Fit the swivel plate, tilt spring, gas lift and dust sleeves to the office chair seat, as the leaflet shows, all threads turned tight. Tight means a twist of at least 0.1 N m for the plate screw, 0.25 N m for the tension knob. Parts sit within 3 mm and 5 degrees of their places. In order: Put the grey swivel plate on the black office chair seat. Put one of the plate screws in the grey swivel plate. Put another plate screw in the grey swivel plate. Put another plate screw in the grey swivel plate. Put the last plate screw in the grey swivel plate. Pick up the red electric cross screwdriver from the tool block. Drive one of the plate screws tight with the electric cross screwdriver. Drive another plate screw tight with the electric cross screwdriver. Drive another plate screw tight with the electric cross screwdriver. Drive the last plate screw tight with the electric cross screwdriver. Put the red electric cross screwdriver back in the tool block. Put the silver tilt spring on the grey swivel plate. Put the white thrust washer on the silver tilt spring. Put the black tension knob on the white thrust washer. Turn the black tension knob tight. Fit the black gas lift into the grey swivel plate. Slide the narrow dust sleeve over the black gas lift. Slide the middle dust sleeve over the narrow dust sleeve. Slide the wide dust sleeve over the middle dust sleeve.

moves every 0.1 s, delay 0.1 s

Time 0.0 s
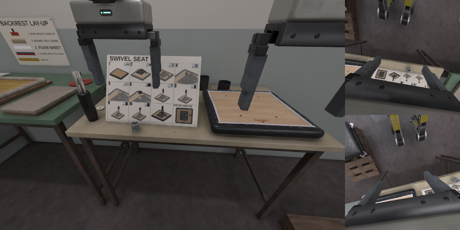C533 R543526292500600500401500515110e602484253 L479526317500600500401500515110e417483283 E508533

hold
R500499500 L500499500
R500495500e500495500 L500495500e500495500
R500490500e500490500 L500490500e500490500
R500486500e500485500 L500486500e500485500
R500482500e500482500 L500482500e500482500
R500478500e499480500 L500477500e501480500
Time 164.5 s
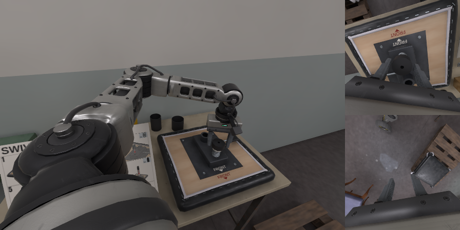C533 R619586170500600500547500588044e570534117 L548600348501600500400501508060e476536352 E558533

L500500500500445500500
L500500500500445500500e501497501
L500500500500445500500
L501500500500445500500
L500501500500445500500
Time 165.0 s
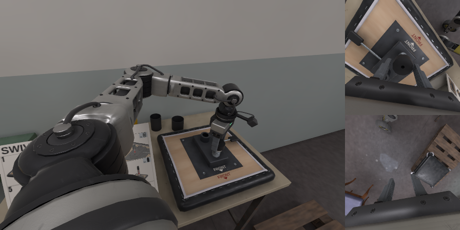C533 R619586170500600500547500588044e570534117 L548599348500600500444500417060e477536352 E558533

L500500500500445500500
L500499500500445500500
L500500500500446500500e499497501
L500500500500446500500
L500499500500445500500
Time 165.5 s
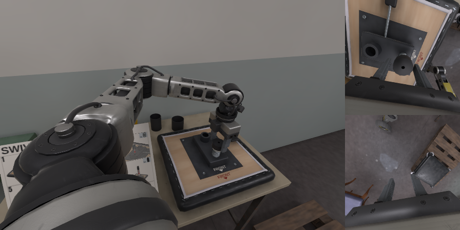C533 R619586170500600500547500588044e570534117 L548600348500600500543500410060e477536352 E558533

L500500500500445500500
L500501500500445500500
L500500500500445500500
L500500500500445500500
L500500500500445500500e501496501
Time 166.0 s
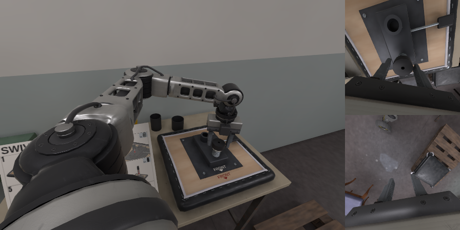C533 R619586170500600500547500588044e570534117 L548599348500600500600500492060e477537352 E558533

L500500500500445500500
L500500499500445500500
L499501499500449501460
L500500500500470500460
L500499500500495500490
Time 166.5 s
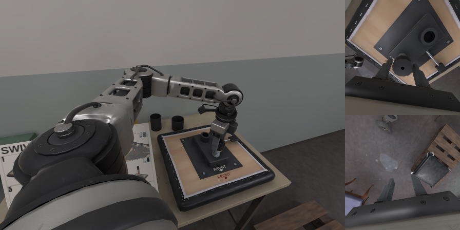C533 R619586170500600500547500588044e570534117 L548600348500600500558500581049e477536351 E558533

L500499500500523500490
L500499500500545500490
L500499500500553500500
L500499500500555500500e501496501
L500499500500555500500
